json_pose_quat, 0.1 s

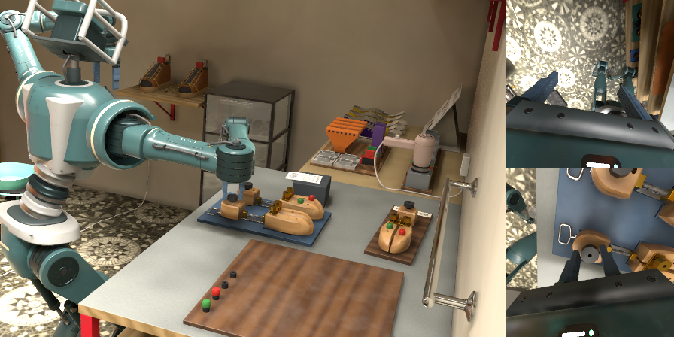R 369 -303 82, 0 0 -100, 82 -57 0, 36. L 301 288 316, 0 0 -100, 0 -100 0, 110. Base. Camera -756 -1481 728, 68 66 -32, 72 -69 7
{"right": {"position": [0.369, -0.303, 0.082], "rotation": [0.002, 0.886, 0.464, 0.001], "gripper": 0.036}, "left": {"position": [0.301, 0.288, 0.316], "rotation": [0.000, 1.000, 0.000, 0.000], "gripper": 0.110}, "base": [0.000, 0.000, 0.000]}

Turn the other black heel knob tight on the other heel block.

{"right": {"rotation": [0.002, 0.736, 0.677, 0.002]}}
